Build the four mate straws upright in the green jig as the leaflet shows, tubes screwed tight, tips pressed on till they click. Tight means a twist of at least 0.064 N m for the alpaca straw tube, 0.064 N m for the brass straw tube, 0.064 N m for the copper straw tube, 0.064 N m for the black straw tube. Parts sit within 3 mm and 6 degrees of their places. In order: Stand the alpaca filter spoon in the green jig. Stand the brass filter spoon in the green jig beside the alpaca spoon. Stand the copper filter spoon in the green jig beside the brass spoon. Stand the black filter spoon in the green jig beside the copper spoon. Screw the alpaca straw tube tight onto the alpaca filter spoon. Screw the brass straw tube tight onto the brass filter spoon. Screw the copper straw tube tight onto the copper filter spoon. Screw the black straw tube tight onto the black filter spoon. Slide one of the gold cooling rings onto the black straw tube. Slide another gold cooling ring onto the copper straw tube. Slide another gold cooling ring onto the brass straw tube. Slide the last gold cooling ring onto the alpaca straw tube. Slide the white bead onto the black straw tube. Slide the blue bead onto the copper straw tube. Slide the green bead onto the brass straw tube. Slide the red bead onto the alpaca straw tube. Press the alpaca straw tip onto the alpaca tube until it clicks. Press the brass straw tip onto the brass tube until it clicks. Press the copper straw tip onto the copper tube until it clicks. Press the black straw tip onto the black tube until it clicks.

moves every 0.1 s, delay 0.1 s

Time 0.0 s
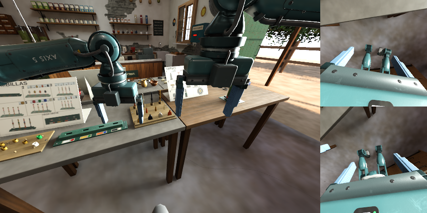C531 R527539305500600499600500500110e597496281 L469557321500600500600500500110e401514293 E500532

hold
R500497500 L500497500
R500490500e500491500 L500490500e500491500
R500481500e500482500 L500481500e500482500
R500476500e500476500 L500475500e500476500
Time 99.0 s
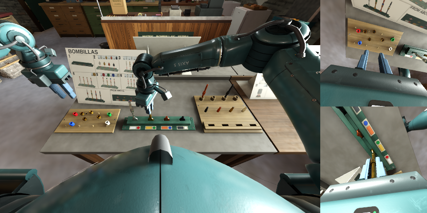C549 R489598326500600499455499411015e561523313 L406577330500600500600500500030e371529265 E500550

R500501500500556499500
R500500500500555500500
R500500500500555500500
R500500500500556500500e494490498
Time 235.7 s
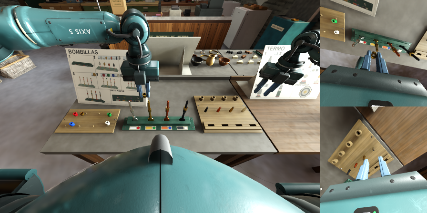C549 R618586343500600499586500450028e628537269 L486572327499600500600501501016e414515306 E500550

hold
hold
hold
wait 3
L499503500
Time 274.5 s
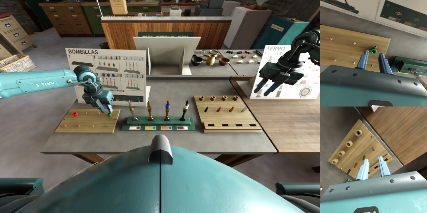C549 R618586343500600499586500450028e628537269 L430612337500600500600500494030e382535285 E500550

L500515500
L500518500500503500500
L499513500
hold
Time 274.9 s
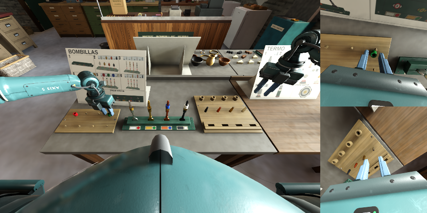C549 R618586343500600499586500450028e628537269 L430618338500600500599500483030e383538286 E500550

hold
hold
L500499500500500500482
hold
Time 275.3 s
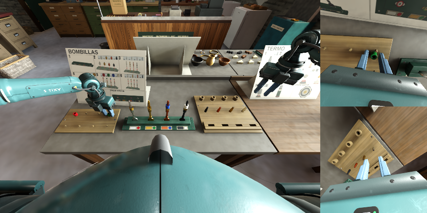C549 R618586343500600499586500450028e628537269 L430619337500600500598500483030e383538286 E500550

hold
hold
hold
hold
L500500500500500500493
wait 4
L501486500500499500500
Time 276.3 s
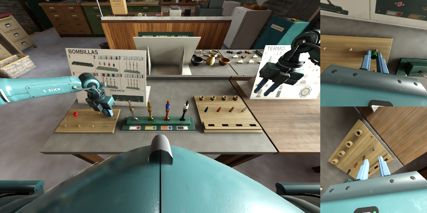C549 R618586343500600499586500450028e628537269 L430619337500600500598500483017e383538286 E500550

L502470500
L507456500500498500500e498481497
L513450498500497500500e501478500
L522448497500496500500
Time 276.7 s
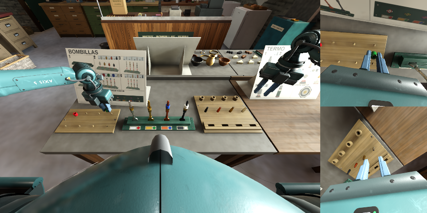C549 R618586343500600499586500450028e629537269 L432606337500600501599500485017e382534285 E500550

L530451494499496500500
L537456493499496500500
L542462492500497500500
L548467491500497500500
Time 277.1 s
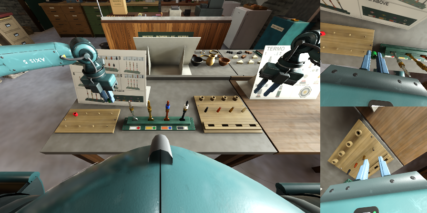C549 R618586343500600499586500450028e628537269 L445586335500600500600500491017e385526289 E500550

L551472490500497500500e530480523
L553477490499496500500e533481523
L554481490500496499500e536483522
L555487490500496499500
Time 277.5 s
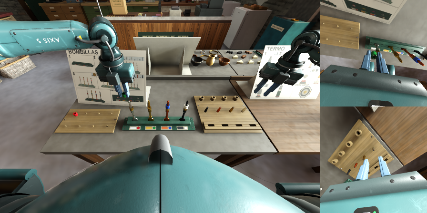C549 R618586343500600499586500450028e628537269 L466575331499600500600501496017e397518298 E500550

L553491491500497499500
L543498492500498500500
L530503494500498500500
L515504497
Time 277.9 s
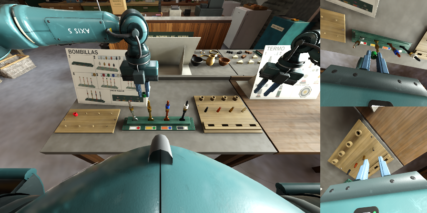C549 R618586343500600499586500450028e628537269 L486572327499600500600501500017e413514306 E500550

hold
hold
hold
L500500500
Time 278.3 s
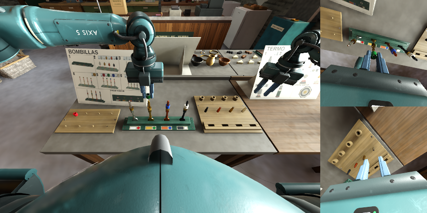C549 R618586343500600499586500450028e628537269 L488573327500600500600500501017e417514307 E500550

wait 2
L500503500
L499506501
L499509501
L500510500
L500511499
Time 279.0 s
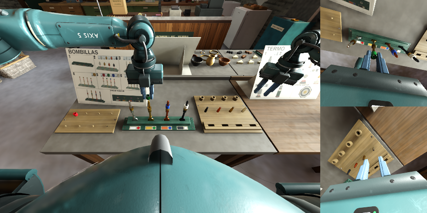C549 R618586343500600499586500450028e628537269 L488575327500600500600500501017e417516308 E500550

L500511500
L500510500
L500508500
hold
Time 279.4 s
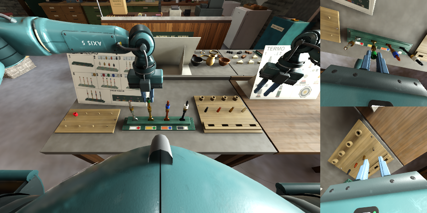C549 R618586343500600499586500450028e628537269 L488579327500600500600500501017e417518308 E500550

hold
L500500500
hold
L500501500
L500504500
L500509500e499501500
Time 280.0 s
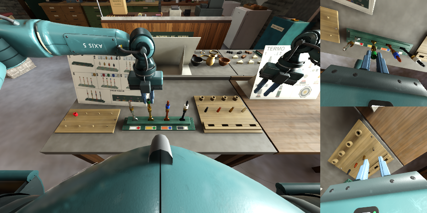C549 R618586343500600499586500450028e628537269 L488581327500600500600500501017e417518308 E500550

L500513500e501503501
L500515500e501506502
L500515500e501507502
L500512500
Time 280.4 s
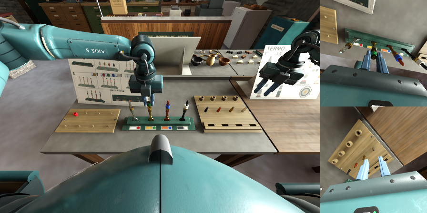C549 R618586343500600499586500450028e628537269 L488585327500600500600500501017e417520309 E500550

hold
L501502500
L500501500
hold
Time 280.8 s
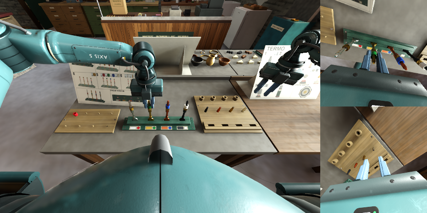C549 R618586343500600499586500450028e628537269 L488589327500600500600500501017e417521309 E500550

L500501500500500499513
hold
L500500500500500500500
hold
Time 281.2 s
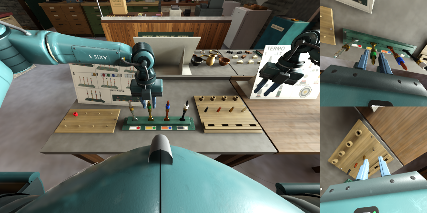C549 R618586343500600499586500450028e628537269 L488589327501600500600499501030e417522309 E500550

hold
hold
L500487500
L499472500
L497459501500498500500
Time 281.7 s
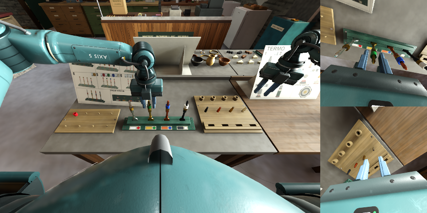C549 R618586343500600499586500450028e628537269 L488587327500600500600500501030e417521309 E500550

L493454501500496500500
L482459502500494500500
L469469503500493500500e476486484
L457484504500492500500e467494480
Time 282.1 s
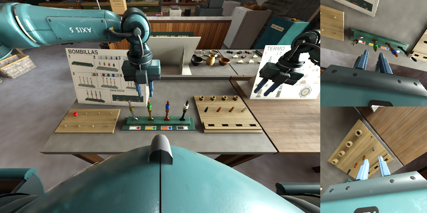C549 R618586343500600499586500450028e628537269 L485570328500600501600500506030e413513306 E500550

L449496505500491500500e463502478
L446506506499491501500
L446511506499491501500
L448516506500491500500
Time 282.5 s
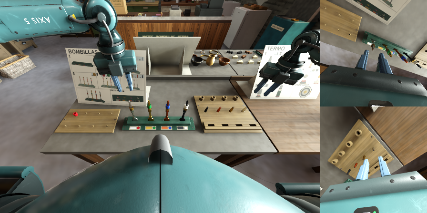C549 R618586343500600499586500450028e628537269 L465566330500600500598499518030e398513297 E500550

L448519506500491500500
L449521506500491500500e472515474
L449522505500491501500e475512473
L450523505500491501500
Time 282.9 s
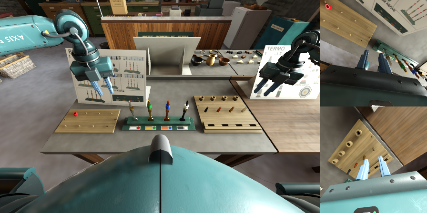C549 R618586343500600499586500450028e629537269 L446573332501600500596499529030e385520286 E500550

L451524505500491500500
L451526506500491500500
L452527505500491501500
L453527505500491501500
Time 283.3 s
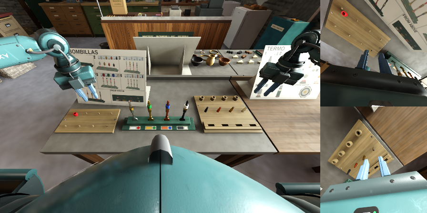C549 R618586343500600499586500450028e628537269 L425583333501600500591499541030e376526276 E500550

L453528505500491500500
L453529505501491500500
L454530505501491500500
L456530505500492501500e497506493
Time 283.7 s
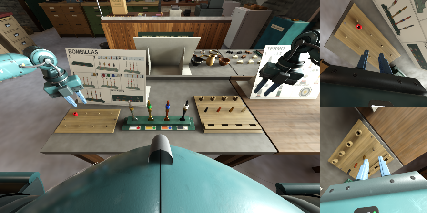C549 R618586343500600499586500450028e628537269 L403596336501600500584499554030e372532269 E500550

L459530504500492501500e499504498
L469525503500493500500
L478519502501495500500
L489510502
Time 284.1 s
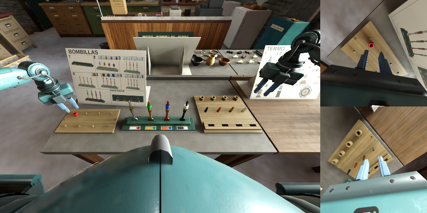C549 R618586343500600499586500450028e628537269 L387608337500600500578500563030e371534267 E500550

hold
L500500500
hold
hold
L501505500
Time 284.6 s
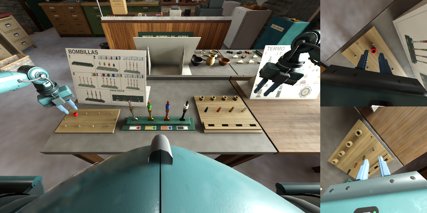C549 R618586343500600499586500450028e628537269 L384611338500600501576499565030e371535267 E500550

L501510500
L500515500
L500517500
L500516500
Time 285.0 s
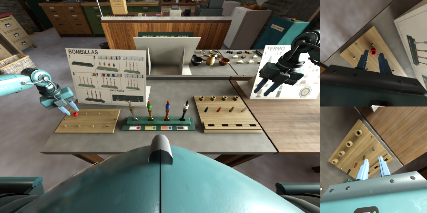C549 R618586343500600499586500450028e628537269 L384614338500600501576500565030e372536268 E500550

L500513500
hold
L500502500
hold
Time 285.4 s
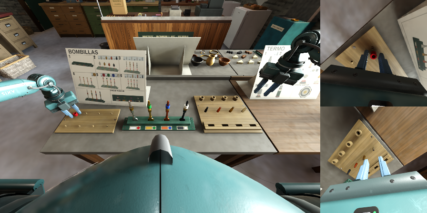C549 R618586343500600499586500450028e628537269 L384619338500600501576500565030e372537269 E500550

hold
L500500500500500500482
hold
hold
hold
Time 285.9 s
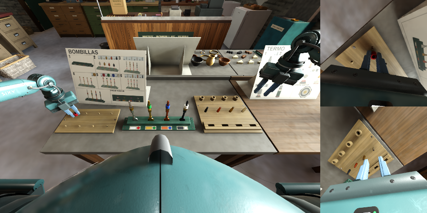C549 R618586343500600499586500450028e628537269 L384619338500600501576500565017e372537269 E500550

hold
L500500500500500500494
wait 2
L505489499500502500500
L511477499500504500500
L523469498500507500500
L534468496499510500500
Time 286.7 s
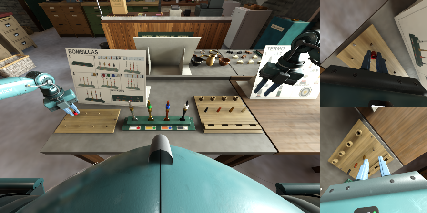C549 R618586343500600499586500450028e629537269 L385616337500600501578499563016e372536268 E500550

L541469494499511500500
L544471494500511500500
L546474494500511500500e505489510
L547475494500511500500
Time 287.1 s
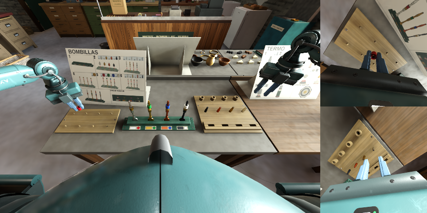C549 R618586343500600499586500450028e628537269 L401602335500600501586500550016e372533268 E500550

L547477494499511500500
L548478493499511499500
L549478494499511499500
L548479494500510499500e516487523
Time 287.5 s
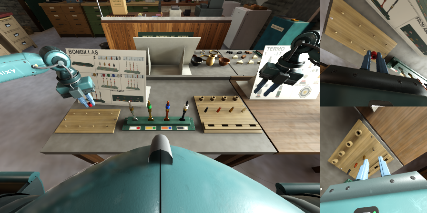C549 R618587343500600499586500450028e628537269 L421592333500600500593500536016e375529275 E500550

L549479494500510500500e519485525
L549479493500511500500e521485525
L550480493500511500500e524485526
L549481493500511499500
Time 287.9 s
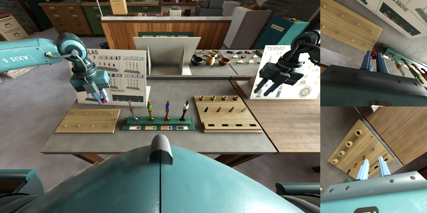C549 R618586343500600499586500450028e628537269 L441583330500600500598500521016e383523285 E500550

L548481494500511499500
L545483494499510499500
L537487495500508500500
L526491497500506500500
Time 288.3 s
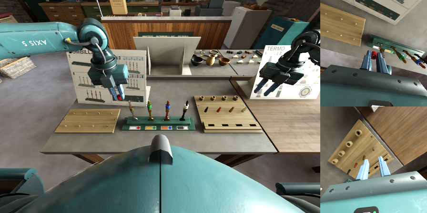C549 R618586343500600499586500450028e628537269 L459576328500600500600500508016e394518295 E500550

L513495498
L504498499
hold
hold
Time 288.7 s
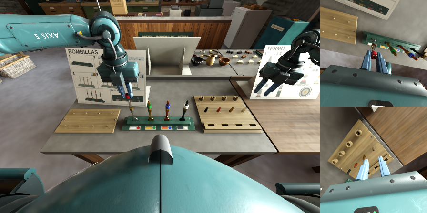C549 R618586343500600499586500450028e628537269 L468573327500600500600500501016e400516299 E500550

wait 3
L500503500
L500506500
L500509500
L500511500
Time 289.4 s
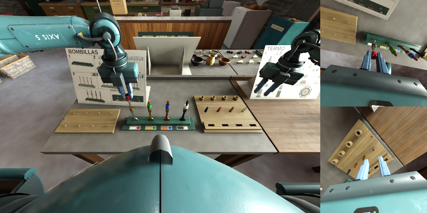C549 R618586343500600499586500450028e628537269 L468574327500600500600500501016e399517299 E500550

L500512500
L499511500
L500509500
L500507500e500500500
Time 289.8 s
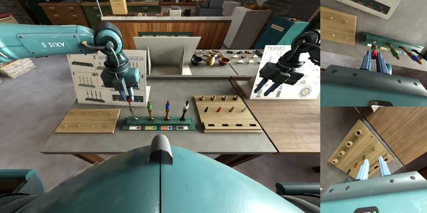C549 R618586343500600499586500450028e628537269 L468578327500600500600500501016e399519299 E500550

L500504500
hold
hold
L500505500
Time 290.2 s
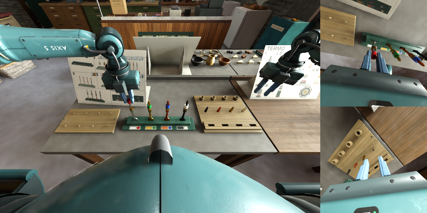C549 R618586343500600499586500450028e628537269 L468580327500600500600500501016e399519299 E500550

L500509500
L500514500
L501515500
L500515500
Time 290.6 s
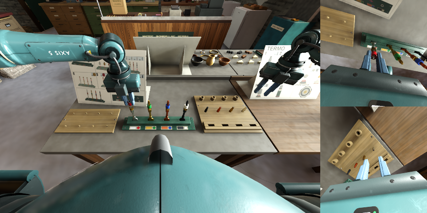C549 R618586343500600499586500450028e628537269 L468584327500600500600500501016e399520300 E500550

L500512500
hold
L500502500
hold
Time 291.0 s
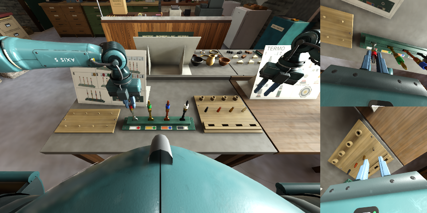C549 R618586343500600499586500450028e628537269 L468588327500600500600500501016e400523300 E500550

L500500500
L500500500500500500514
hold
hold
hold
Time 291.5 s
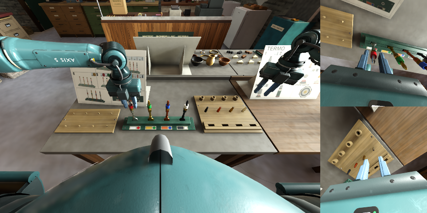C549 R618586343500600499586500450028e628537269 L468589327500600500600500501029e399523300 E500550

hold
hold
L500487500
L500473500
L498459501
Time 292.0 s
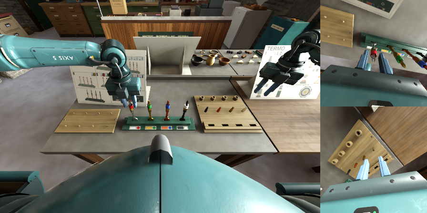C549 R618586343500600499586500450028e628537269 L468587327500600500600500501030e399522300 E500550

L493453501e496479491
L482454501e489480485
L470460502e482486480
L458472502
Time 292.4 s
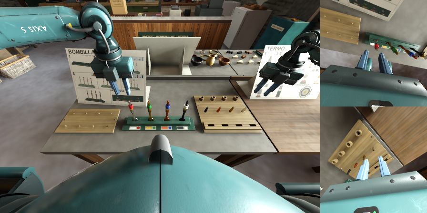C549 R618586343500600499586500450028e628537269 L463567327500600500600500501030e397515296 E500550

L451482503
L447492503
L446499504
L447505503e476513472
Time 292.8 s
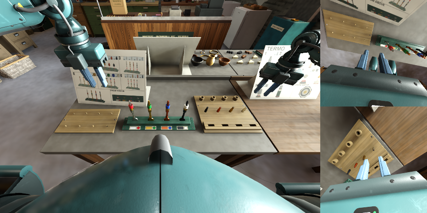C549 R618586343500600499586500450028e628537269 L443560328501600500600499501030e385516285 E500550

R500502500500500500497 L448509503e479511472
R500513500 L448514503
R500526500 L449518504
R500540500 L454524503
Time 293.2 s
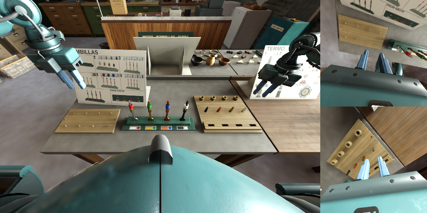C549 R618590343500600499586500450025e629538269 L421565329501600500600499501030e376521274 E500550

R500546500 L459527503
R500540500 L472526501
R500529500 L484522501
R500515500 L494514500
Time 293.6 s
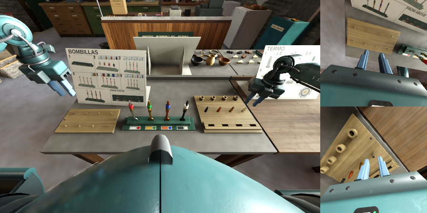C549 R618606342500600499586500450025e628542269 L407575330501600500600499501030e371527266 E500550

R500505500
hold
R500500500
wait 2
R500506500
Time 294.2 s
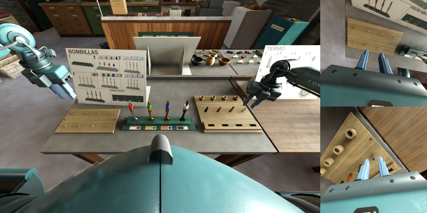C549 R618609342500600499586500450025e628543269 L406578330500600500600500501030e371529265 E500550

R500513499
R500520499
R500522500
R500521500
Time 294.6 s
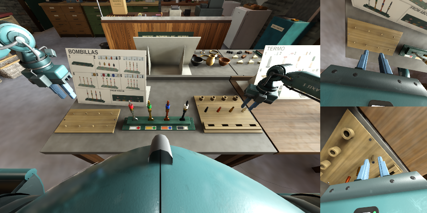C549 R618615342500600499586500450025e628544269 L406578330500600500600500501030e371529265 E500550

R500516500
R500509500
hold
hold
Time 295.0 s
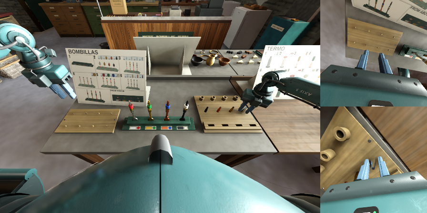C549 R618620342500600499586500450025e627547270 L406578330500600500600500501030e371529265 E500550

hold
R500500500500500500475
hold
hold
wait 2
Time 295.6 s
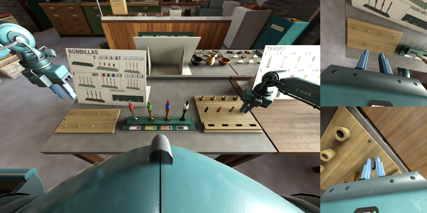C549 R618620342500600499586500450012e627547270 L406578330500600500600500501030e371529265 E500550

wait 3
R499486500500499500500
R496471500500498500500e503487497
R486459498500496500500
R475457496499495500500
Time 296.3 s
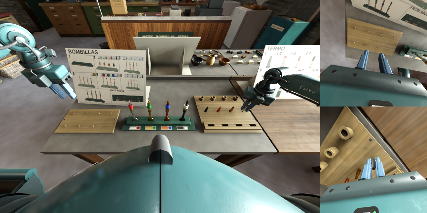C549 R617615342500600500587500451012e628544270 L406578330500600500600500501030e371529265 E500550

R464459496499495500500
R456465495500495500500
R450471494500495500500
R449476494499495500500
